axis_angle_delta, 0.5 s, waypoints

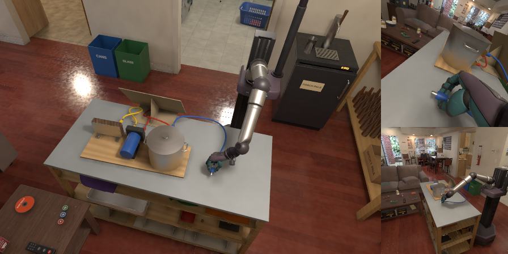R 725 -149 65, 24 -7 -97, -8 -100 5, 15, tips 15 32 124, 23 62 125, 6 62 125, -10 40 59, -21 39 54. Base. Camera 1538 -135 1325, -65 -13 -75, -24 97 4

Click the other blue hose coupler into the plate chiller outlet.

position: -8.4 4.1 10.7; rotation: -0.02 0.03 -1.00 21.3; gripper: 0.0; thumb: 0.3 3.0 -1.3; index: -0.2 -1.5 -0.5; middle: -0.1 -1.4 -0.7; ring: 0.0 0.1 -0.2; little: 0.0 0.0 0.0
base: 0.0 0.0 0.0
